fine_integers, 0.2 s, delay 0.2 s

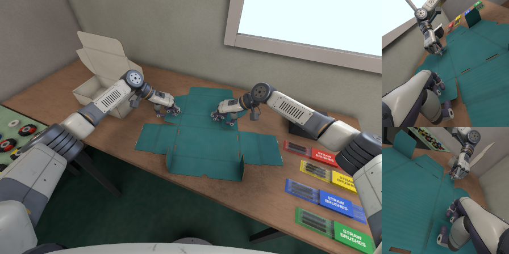R 619 -111 7, 3 10 -99, 25 96 10, 13, tips 18 27 106, 17 67 108, 6 43 74, -10 40 67, -21 39 60. L 635 131 18, 2 -10 -99, -11 99 -10, 15, tips 17 -25 108, 18 -66 108, 6 -43 74, -10 -40 65, -21 -39 59. Base. Head 3 50. Camera 125 5 564, 64 3 -77, 5 -100 0
61861,-11068,706,3908,30989,1580,1293,1780,2719,10602,1740,6680,10760,635,4343,7442,-993,4001,6660,-2135,3917,5988,63541,13146,1779,-1666,31231,-1592,1497,1665,-2482,10825,1774,-6638,10763,637,-4320,7423,-997,-4008,6497,-2147,-3899,5892,0,0,0,513,8804

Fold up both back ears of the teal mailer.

61888,-11154,125,3888,31013,1621,1527,1749,2482,10857,1714,6618,10811,633,4345,7452,-997,4003,6664,-2107,3919,5996,63212,8388,5616,-1658,31261,-1644,1136,1855,-2916,10525,1775,-6619,10723,637,-4333,7473,-994,-3998,6550,-2120,-3901,5928,-5,3,5,541,8794
